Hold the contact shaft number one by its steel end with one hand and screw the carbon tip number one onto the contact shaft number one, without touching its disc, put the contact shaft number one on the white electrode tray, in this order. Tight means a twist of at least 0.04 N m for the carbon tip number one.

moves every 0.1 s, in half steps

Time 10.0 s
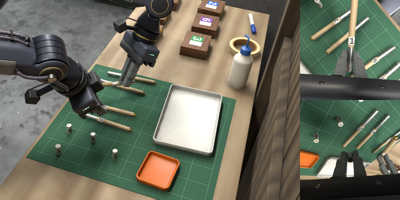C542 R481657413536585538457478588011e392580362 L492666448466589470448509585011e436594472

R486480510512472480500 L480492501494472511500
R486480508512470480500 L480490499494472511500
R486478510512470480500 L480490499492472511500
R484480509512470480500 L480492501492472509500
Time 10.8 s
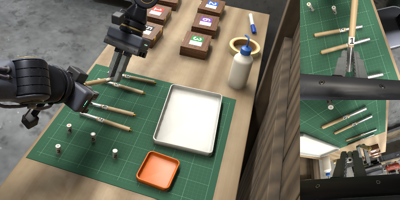C542 R475649417536565567420485558011e391584341 L485664448470580448418506556011e430588479

R482480509512472480500 L482490501494472509500
R482478509512470478500 L482490501494472509500
R483478507512470478500 L482492501494472509500
R483480507512472480500 L484492501492472509500
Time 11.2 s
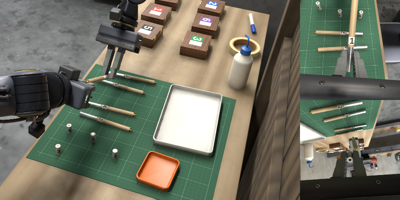C542 R472645419530554579408495539011e392590331 L481662448477576439407502538011e425585482

R485482505509478483500 L486492500495478507500
R491490503
R496496501500496498500 L496496499500498502500
hold
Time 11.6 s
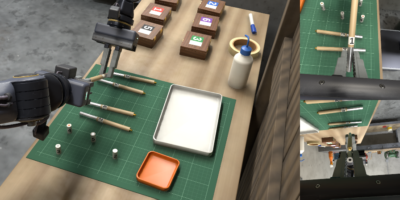C542 R471643420527550582405500531011e394594327 L480662449479574436405500531011e422583483

R498500500 L498498500
R498500498495490481500
R498498498483468446500
R498498498475452421500
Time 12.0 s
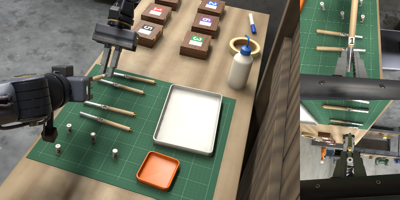C542 R471643420527550582404518521011e394596325 L480662449479574436405500531011e422583483

R498498500472448414500
R498498500472448414500
R496498499472448414500
R496500497473448412500
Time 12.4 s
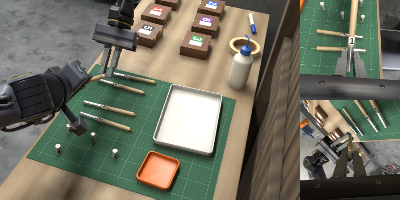C542 R471643420527550582434572478011e397602321 L480662449479574436405500531011e422583483

R496500499474448414500
R498498500472448414500
R498498500473448412500
R498498500479460431500
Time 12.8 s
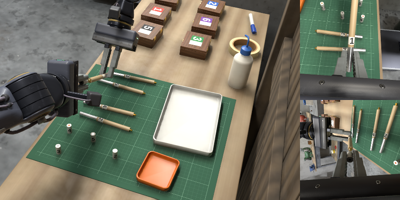C542 R471643420527550582501585448011e399610317 L480662449479574436405500531011e422583483

R498498498490478464500
hold
R498498500500500500500
hold
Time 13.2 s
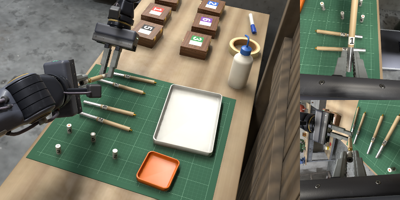C542 R471643420527550582519581445011e400613316 L480662449479574436405500531011e422583483

R499502506
R500508514
R501510516
R502508514
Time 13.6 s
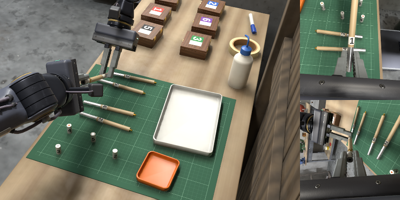C542 R472645423527550582519581445011e401613318 L480662449479574436405500531011e422583483

R503504509
R501504508
R499502506507512519500
R497500504517534554500
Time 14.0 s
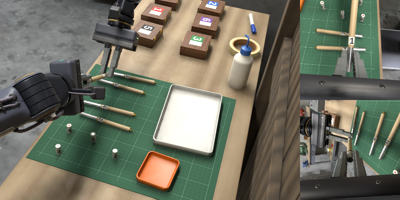C542 R472646424527550583506585447011e402613319 L480662449479574437405500531011e422583483

R498498502525548579500
R498498502529554588500
R498500502529556592500
R498500502529556592500e489458527
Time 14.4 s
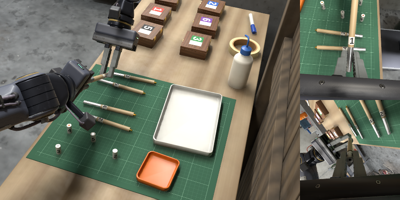C542 R472646424527550582437574476011e400605322 L480662449479574437405500531011e422583483

R498498502529554590500
R498498502531556593500
R498498502529556590500
R498498502529556592500
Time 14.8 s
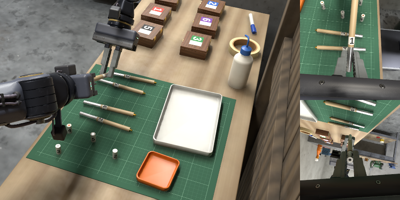C542 R472646424527550582405528514011e398598327 L480662449479574437405500531011e422583483

R498500502531556593500
R498500502531556591500
R498498502531556593500
R498498502529556592500
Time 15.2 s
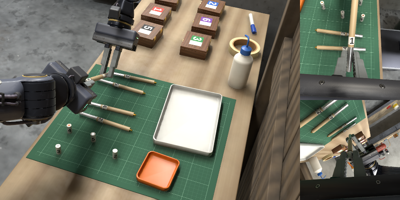C542 R472646424527550582430451552011e396592332 L480662449479574437405500531011e422583483

R498498502529556590500
R498500502529556590500
R498500502529554590500
R498500502531556593500
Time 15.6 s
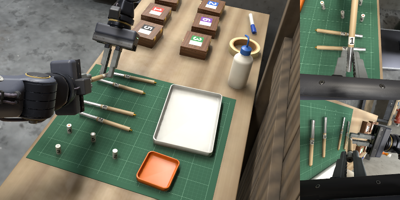C542 R472646424527550582498415552011e394587338 L480662449479574437405500531011e422583483

R498498502531558593500
R498498502531556593500
R498498502531556593500
R498500502529556590500
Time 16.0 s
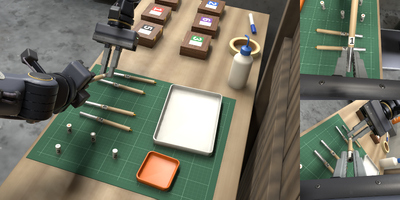C542 R472646424527550582569430520011e393584344 L480662449479574437405500531011e422583483

R498500502529556592500
R498500502531556593500
R498498502531556593500
R496498501531558593500
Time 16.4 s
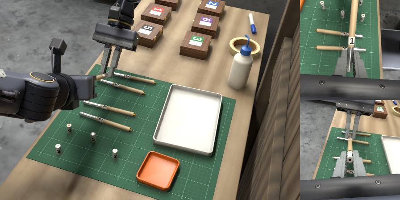C542 R472646424527550582596488476011e391582349 L480662449479574437405500531011e422583483

R498498502531558593500
R498500502531556593500
R498500502529556590500
R498500502529556592500
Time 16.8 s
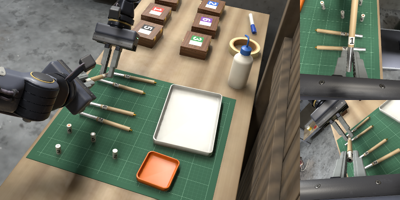C542 R472646424527550582565554446011e390580354 L480662449479574437405500531011e422583483

R498498502531556591500
R498500502531556593500
R498498502522544571500
R498498502512522537500
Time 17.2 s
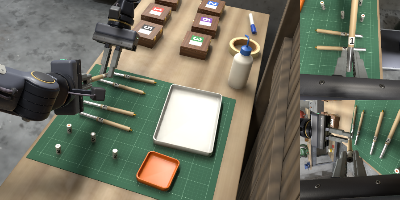C542 R472646424527550582505584447011e390579358 L480662449479574436405500531011e422583483

hold
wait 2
R496498499
R496498497
R497496495
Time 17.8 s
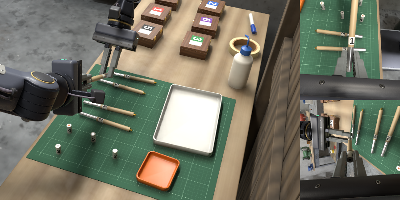C542 R472646424527550582503585447011e390579359 L480662449479574436405500531011e422583483

R497496495
R497496495
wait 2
R496496497500500500510
hold
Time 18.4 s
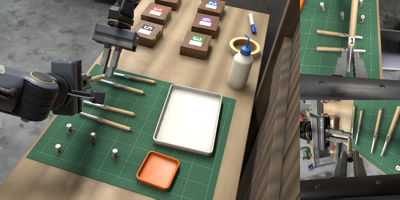C542 R472646424527550582503585447011e389579358 L480662448479574436405500531011e422583483

hold
hold
hold
hold
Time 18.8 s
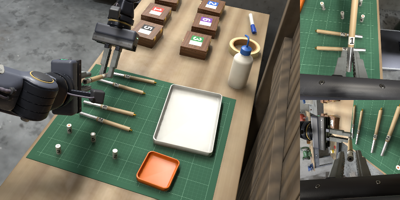C542 R472646424527550582503585447021e389578358 L480662449479574436405500531011e422583483

R498500500494488479500
R498500500483466444500
R496498497476452419500e504506489
R496498497471446410500
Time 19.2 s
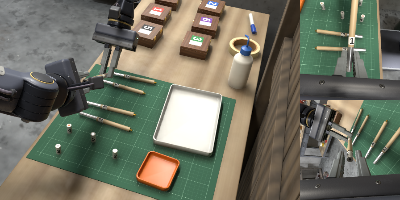C542 R472646424527550583542571444021e390579356 L480662449479574436405500531011e422583483

R496498499471446410500
R498498500471444408500
R498498500471446410500
R498498500471446410500
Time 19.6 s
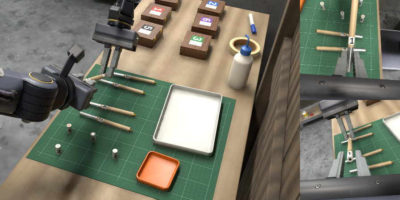C542 R472646424527550583588521458021e390580352 L480662449479574436405500531011e422583483

R498498498471446410500
R498498498471444410500
R496498499471446412500
R496500499469444407500
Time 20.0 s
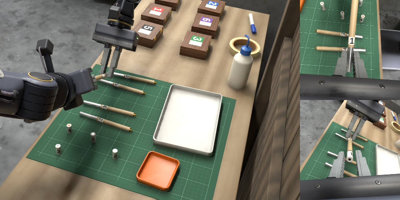C542 R472646424527550582589455498021e391582347 L480662449479574436405500531011e422583483

R496500499471446410500
R498498500473446410500
R498498500471444410500
R498498498471446410500
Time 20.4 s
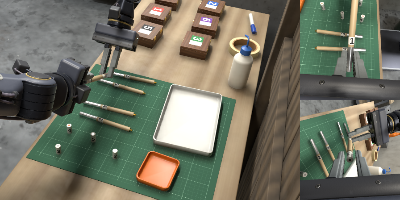C542 R472646424527550582525414544021e393585342 L480662449479574436405500531011e422583483

R496498499471446410500
R498500500471444408500
R498500500471444410500
R498498498471446410500
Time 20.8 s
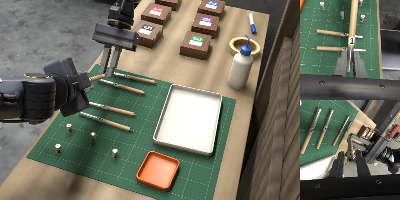C542 R472646424527550583451434556021e394589336 L480662449479574436405500531011e422583483

R498496498471446410500
R496498499471446410500
R498500500471446410500
R498498500471446412500
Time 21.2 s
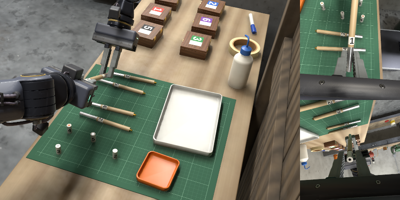C542 R472646424527550582406495534021e396594330 L480662449479574436405500531011e422583483

R496498499471446412500
R496498499471446410500
R498500500473446408500
R498500500471444408500
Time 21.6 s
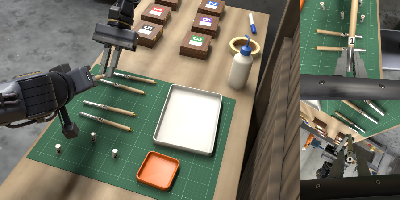C542 R472646424527550582419559491021e398601325 L480662449479574436405500531011e422583483

R498500500471446410500
R496498499471446412500e511530486
R496498499471446410500
R498498500471446410500
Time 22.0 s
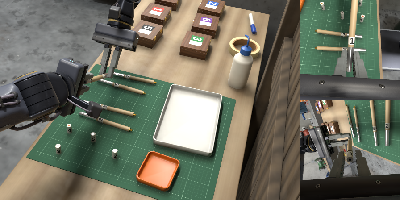C542 R472646424527550582482586453021e401608321 L480662449479574436405500531011e422583483

R498498500478458429500
R498498498490478464500
R496498499497494491500
hold
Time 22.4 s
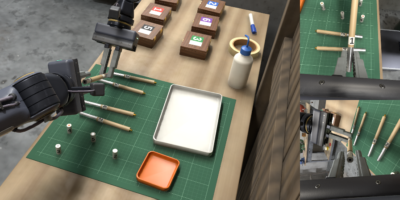C542 R472646424527550582520581445021e402612319 L480662449479574436405500531011e422583483

hold
R498500500500500500492
hold
hold
hold
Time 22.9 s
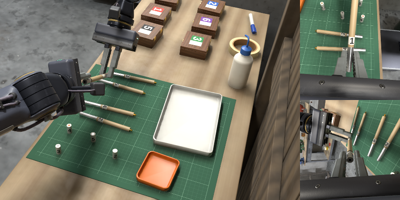C542 R472646424527550582519581444013e402612319 L480662449479574436405500531011e422583483

R498498498500500500495
hold
hold
hold
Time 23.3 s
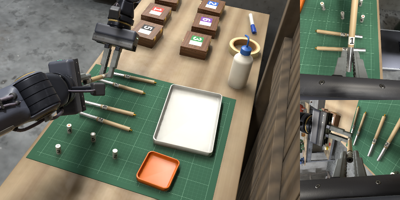C542 R472646424527550582519581444011e402612319 L480662449479574436405500531011e422583483

R496498499507512519496
R496498499519534556500
R496498499526550582500
R498498500529554590500
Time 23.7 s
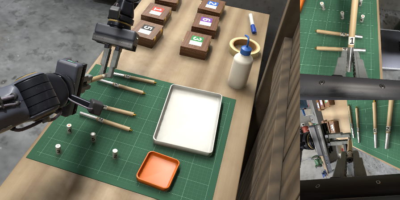C542 R472646424527550582470586458011e401608321 L480662449479574436405500531011e422583483

R498498500529554590500
R498498498529554590500 L498498500498500500500
R496498499529556592500
R496498499527554590500
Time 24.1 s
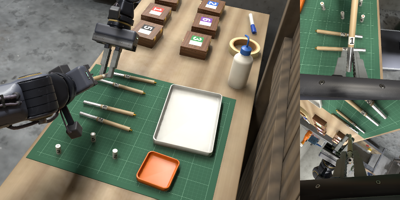C542 R472646424527550583418557492011e399601325 L480662449479574436405500531011e422583483

R496498497529556590500
R498498498529554590500e489466527
R498498498529554590500
R498498500527554590500
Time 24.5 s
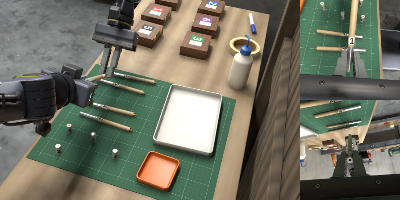C542 R472646424527550582410483540011e396594331 L480662449479574436405500531011e422583483

R496498497529554590500
R496498497529556590500
R496498497529556590500
R496498499529554588500
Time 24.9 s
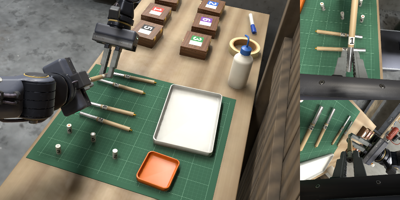C542 R472646424527550582462427557011e394589336 L480662449479574436405500531011e422583483

R498498498529554588500
R498498498529554592500
R498498498529554590500
R496498497529554590500
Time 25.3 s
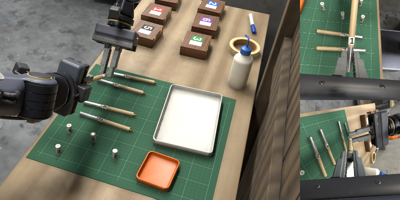C542 R472646424527550582538416539011e393585342 L480662449479574436405500531011e422583483

R496498497529554588500
R496498497529554590500
R496498497529554590500
R498498500529556592500
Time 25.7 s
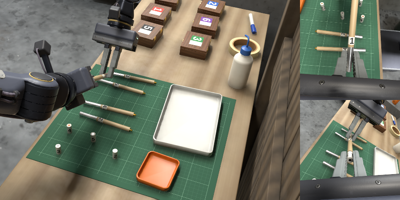C542 R472646424527550583590456498011e392582348 L480662449479574436405500531011e422583483

R498498500529556590500
R496498497529556590500
R496498497529556590500
R496498497531556593500
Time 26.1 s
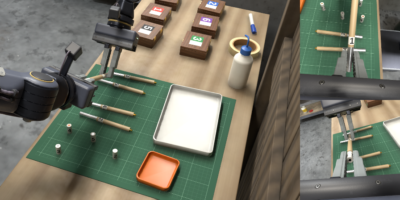C542 R472646424527550582587524457011e391580353 L480662449479574436405500531011e422583483

R496498497531556593500
R498498498529554590500
R498498498529554590500
R498498498529556590500
